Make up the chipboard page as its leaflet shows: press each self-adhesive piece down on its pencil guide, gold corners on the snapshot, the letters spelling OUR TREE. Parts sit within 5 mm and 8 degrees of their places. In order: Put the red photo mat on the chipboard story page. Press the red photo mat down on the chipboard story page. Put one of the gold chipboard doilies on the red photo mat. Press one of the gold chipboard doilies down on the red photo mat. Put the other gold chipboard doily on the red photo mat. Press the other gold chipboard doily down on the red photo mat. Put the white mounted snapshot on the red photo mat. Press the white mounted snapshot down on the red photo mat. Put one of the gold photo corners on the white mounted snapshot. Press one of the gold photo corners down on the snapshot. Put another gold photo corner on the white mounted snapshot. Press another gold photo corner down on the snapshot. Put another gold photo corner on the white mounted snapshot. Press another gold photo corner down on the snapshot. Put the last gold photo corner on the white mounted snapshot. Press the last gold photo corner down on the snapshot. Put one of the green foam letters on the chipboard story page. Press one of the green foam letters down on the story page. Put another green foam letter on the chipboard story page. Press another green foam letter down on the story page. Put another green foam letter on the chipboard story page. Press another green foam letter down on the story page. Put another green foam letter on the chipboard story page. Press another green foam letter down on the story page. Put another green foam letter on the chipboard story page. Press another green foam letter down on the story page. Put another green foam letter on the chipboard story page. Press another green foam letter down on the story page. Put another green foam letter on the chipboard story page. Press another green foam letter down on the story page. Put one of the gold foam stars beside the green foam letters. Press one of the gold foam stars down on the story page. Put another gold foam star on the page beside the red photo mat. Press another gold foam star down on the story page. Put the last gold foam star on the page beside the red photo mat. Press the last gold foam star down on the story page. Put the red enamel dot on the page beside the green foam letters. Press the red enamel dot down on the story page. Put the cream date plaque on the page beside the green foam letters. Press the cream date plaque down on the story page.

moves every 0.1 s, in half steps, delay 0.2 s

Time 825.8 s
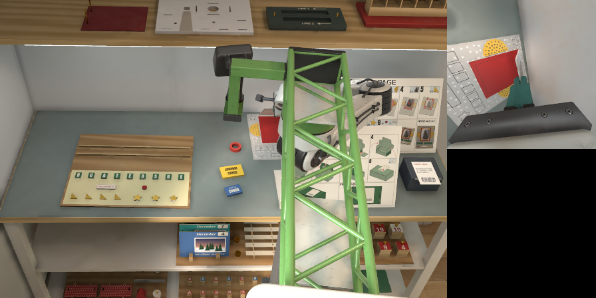C544 R568825645496576565496435576001e629744561

hold
R500512503500498500500
R501522504500498500535
R500518503500498500500
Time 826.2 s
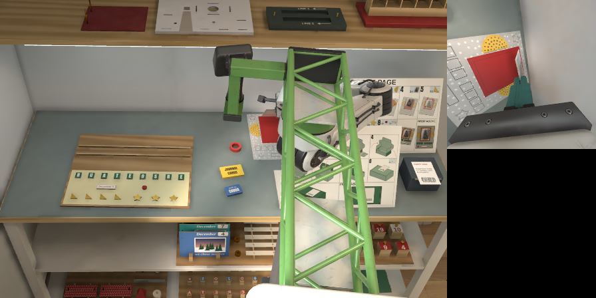C544 R569825645497577564496436576001e629744561

hold
hold
hold
hold
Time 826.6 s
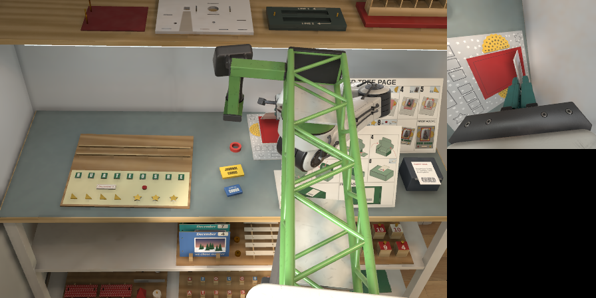C544 R569828646496577564495436576017e628746561

hold
hold
R502502499498500501500
R501514492486500499500
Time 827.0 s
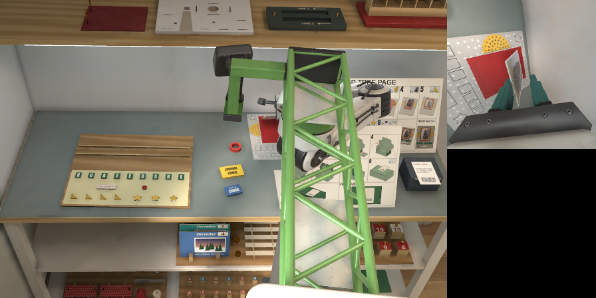C544 R569828646496577564495436576036e628746561

R503528485472500498500
R502536480465500499500
R502542477463500497500
R501546476469500497500
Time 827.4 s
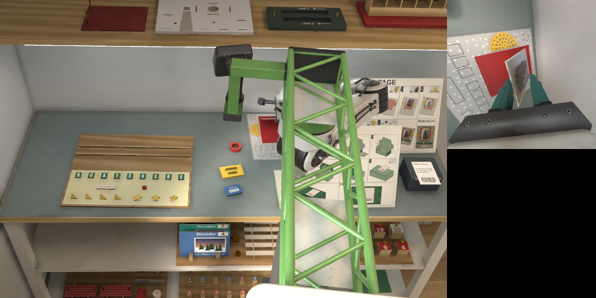C544 R569834643497586551494449586036e625744564

R499552474473500499500
R501554476477500498500
R502554480482500497500
R501550486486500499500
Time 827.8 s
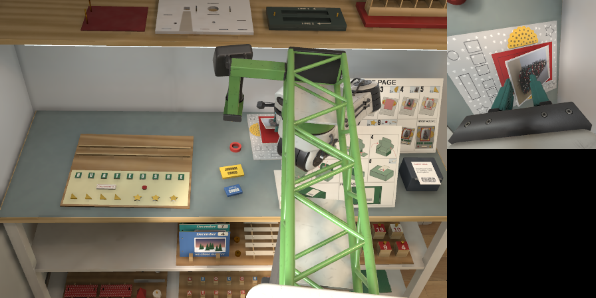C544 R570844638498595532494468595036e621748567

R501542489489500499500
R500524494
hold
hold
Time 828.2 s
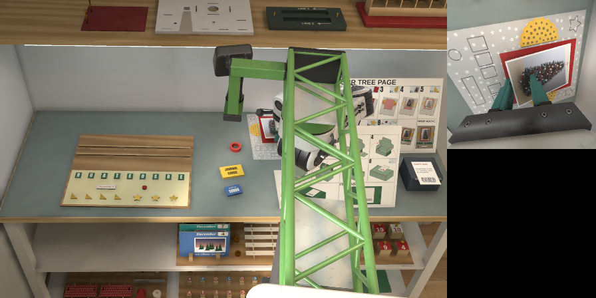C544 R570853636499597524494476597036e617754568

hold
R502498499
R503498497498500501500
R502500496490500501500
R500504497483500499500
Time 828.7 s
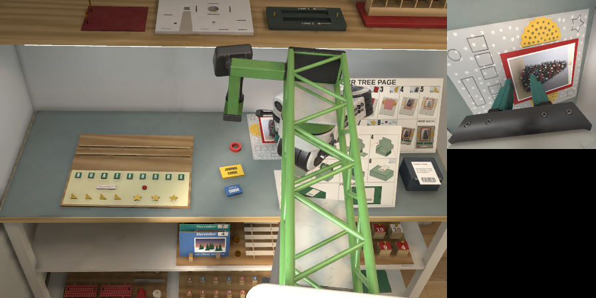C544 R570853636498597524494476597036e618754568

R497506500477500498500
R499504498477500498500
R500504497477500498500
R500504497480500498500
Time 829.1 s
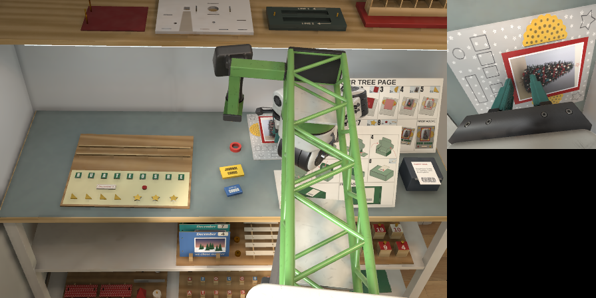C544 R570854635499600510494490599036e613756571

R499502498487500500500
R500496500
R503478503499500498500
R501464510
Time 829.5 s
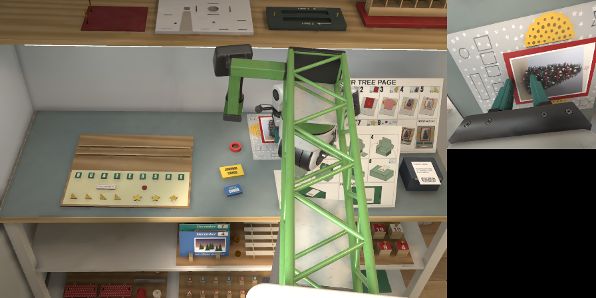C544 R570854635499600500493500600036e609758573

R497468537
R495484562
R495492568
R496496554
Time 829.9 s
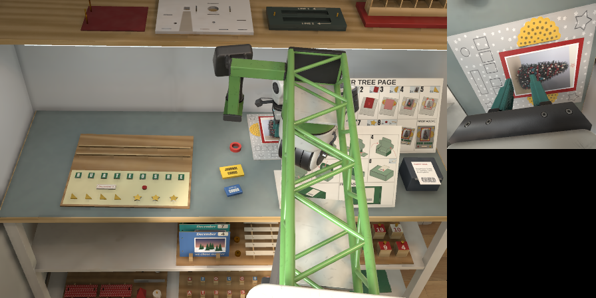C544 R569849642500600499493501600036e604756576

R497498531
hold
hold
hold
